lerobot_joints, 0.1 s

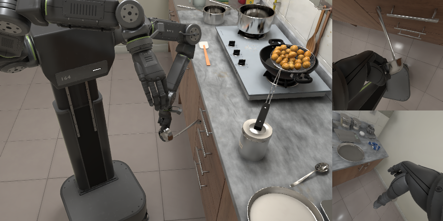R joints 139 -2 -117 72 -69 68 -112, 543 87 844, 0 0 -100, 100 0 0, 81, tips 13 -10 103, 18 89 104, 3 90 105, -11 90 102, -24 88 86. L joints -18 76 -51 120 -146 47 4, 181 310 290, 31 -53 -79, 52 -61 61, 0, tips 6 -33 101, 20 -41 103, 6 -45 104, -9 -36 47, -18 -35 42. Torso joints 815. Camera 1101 -202 1323, -66 38 -65, 49 87 1
{"right_j1.pos": 138.8, "right_j2.pos": -2.4, "right_j3.pos": -117.3, "right_j4.pos": 72.3, "right_j5.pos": -69.0, "right_j6.pos": 68.1, "right_j7.pos": -112.3, "right_grip.pos": 100, "right_thumb_x.pos": 12.5, "right_thumb_y.pos": -10.3, "right_thumb_z.pos": 103.3, "right_index_x.pos": 17.8, "right_index_y.pos": 89.0, "right_index_z.pos": 104.3, "right_middle_x.pos": 3.3, "right_middle_y.pos": 89.6, "right_middle_z.pos": 105.3, "right_ring_x.pos": -10.6, "right_ring_y.pos": 89.9, "right_ring_z.pos": 102.2, "right_little_x.pos": -23.7, "right_little_y.pos": 87.8, "right_little_z.pos": 85.8, "left_j1.pos": -17.6, "left_j2.pos": 76.1, "left_j3.pos": -51.1, "left_j4.pos": 120.3, "left_j5.pos": -145.8, "left_j6.pos": 47.0, "left_j7.pos": 3.6, "left_grip.pos": 0, "left_thumb_x.pos": 5.8, "left_thumb_y.pos": -33.5, "left_thumb_z.pos": 101.4, "left_index_x.pos": 20.3, "left_index_y.pos": -40.6, "left_index_z.pos": 102.6, "left_middle_x.pos": 5.6, "left_middle_y.pos": -44.6, "left_middle_z.pos": 104.3, "left_ring_x.pos": -8.9, "left_ring_y.pos": -36.3, "left_ring_z.pos": 46.7, "left_little_x.pos": -18.4, "left_little_y.pos": -35.1, "left_little_z.pos": 42.4, "t1.pos": 814.7}

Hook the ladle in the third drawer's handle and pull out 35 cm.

{"right_j1.pos": 138.8, "right_j2.pos": -2.4, "right_j3.pos": -117.3, "right_j4.pos": 72.3, "right_j5.pos": -69.0, "right_j6.pos": 68.1, "right_j7.pos": -112.2, "right_grip.pos": 100, "right_thumb_x.pos": 12.5, "right_thumb_y.pos": -10.3, "right_thumb_z.pos": 103.3, "right_index_x.pos": 17.8, "right_index_y.pos": 89.0, "right_index_z.pos": 104.3, "right_middle_x.pos": 3.3, "right_middle_y.pos": 89.6, "right_middle_z.pos": 105.3, "right_ring_x.pos": -10.6, "right_ring_y.pos": 89.9, "right_ring_z.pos": 102.2, "right_little_x.pos": -23.7, "right_little_y.pos": 87.8, "right_little_z.pos": 85.8, "left_j1.pos": -14.7, "left_j2.pos": 68.4, "left_j3.pos": -54.9, "left_j4.pos": 116.0, "left_j5.pos": -148.4, "left_j6.pos": 49.7, "left_j7.pos": -9.2, "left_grip.pos": 0, "left_thumb_x.pos": 15.0, "left_thumb_y.pos": -68.0, "left_thumb_z.pos": 78.3, "left_index_x.pos": 18.1, "left_index_y.pos": -36.6, "left_index_z.pos": 100.9, "left_middle_x.pos": 3.8, "left_middle_y.pos": -23.7, "left_middle_z.pos": 90.7, "left_ring_x.pos": -8.6, "left_ring_y.pos": -36.0, "left_ring_z.pos": 46.8, "left_little_x.pos": -18.1, "left_little_y.pos": -35.1, "left_little_z.pos": 42.4, "t1.pos": 814.7}
